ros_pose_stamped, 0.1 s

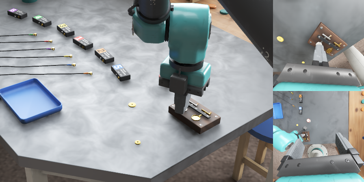R 587 -238 312, 46 7 -88, 5 -100 -6, 94. L 583 -44 40, 0 0 -100, -91 -42 0, 0. Camera 42 556 614, 63 -54 -56, -64 -77 2
right_pose: {position: {x: 0.5873, y: -0.2377, z: 0.3124}, orientation: {x: -0.970, y: -0.020, z: -0.238, w: 0.034}}
right_gripper: {position: 0.0940}
left_pose: {position: {x: 0.5829, y: -0.0440, z: 0.0398}, orientation: {x: -0.842, y: 0.539, z: 0.003, w: 0.001}}
left_gripper: {position: 0.0000}

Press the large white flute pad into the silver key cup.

left_pose: {position: {x: 0.5829, y: -0.0430, z: 0.0358}, orientation: {x: -0.842, y: 0.539, z: 0.003, w: 0.001}}
